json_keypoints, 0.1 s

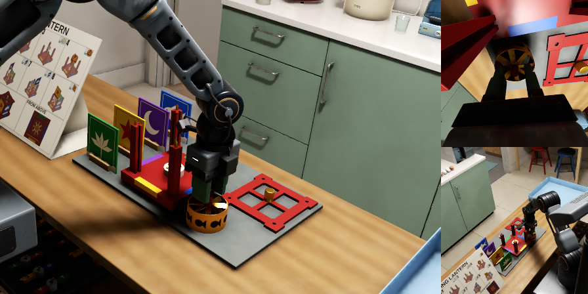R 489 -208 86, 0 1 -100, 100 1 0, 36. Base. Camera -194 -771 661, 69 55 -47, 66 -74 10
{"arm": {"points": [488.8, -209.3, 206.4, 460.8, -207.9, 86.4, 516.6, -207.6, 86.4]}, "base": [0.0, 0.0, 0.000]}

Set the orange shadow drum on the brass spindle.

{"arm": {"points": [488.8, -209.3, 193.3, 478.7, -207.8, 73.3, 498.7, -207.7, 73.3]}}
